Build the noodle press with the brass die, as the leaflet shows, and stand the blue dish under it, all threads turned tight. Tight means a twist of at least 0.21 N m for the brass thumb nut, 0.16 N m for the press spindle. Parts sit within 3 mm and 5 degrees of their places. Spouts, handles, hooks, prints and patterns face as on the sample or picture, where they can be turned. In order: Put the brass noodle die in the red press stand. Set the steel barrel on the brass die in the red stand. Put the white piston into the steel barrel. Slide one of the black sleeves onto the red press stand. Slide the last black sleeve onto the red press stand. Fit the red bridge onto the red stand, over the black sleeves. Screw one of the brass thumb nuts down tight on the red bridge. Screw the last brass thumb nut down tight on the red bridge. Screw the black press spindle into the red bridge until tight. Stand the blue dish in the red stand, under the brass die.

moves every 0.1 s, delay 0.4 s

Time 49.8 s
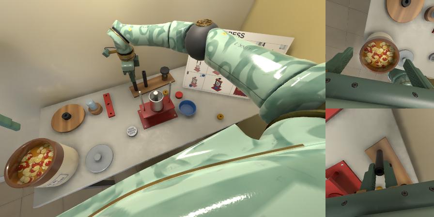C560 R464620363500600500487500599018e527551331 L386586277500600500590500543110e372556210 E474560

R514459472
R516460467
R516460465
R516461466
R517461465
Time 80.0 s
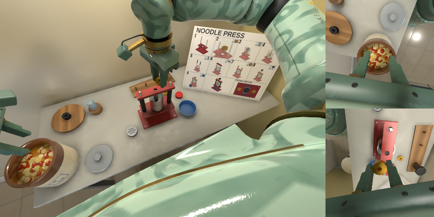C560 R496581323501600499433501574029e568536338 L411586272500600500538500408041e371551214 E474560

R498515501
R501509500
hold
hold
hold
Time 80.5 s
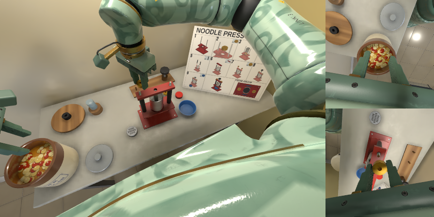C560 R482586323500600499421501561029e552536339 L411586272500600500538500408041e371551214 E474560

R500499500
R499499499
R497500495
R494502492
R495503493
R497503496
R499505498
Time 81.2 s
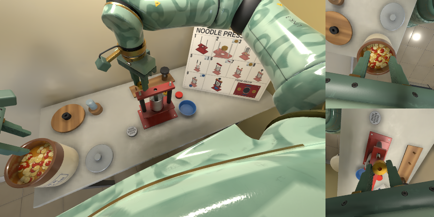C560 R482588323500600499421501561029e552537339 L411586272500600500538500408041e371551214 E474560

R500507499
R501508500
R501508500
R500506500
R500504499
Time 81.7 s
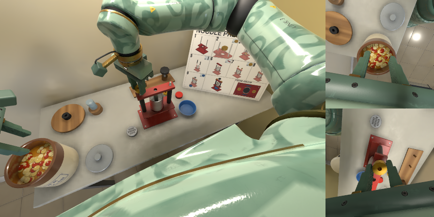C560 R480590321500600499421501561029e550539338 L411586272500600500538500408041e371551214 E474560

hold
hold
R500500500501523500500e500511499
R500500500501546500500
R500500500500554501500
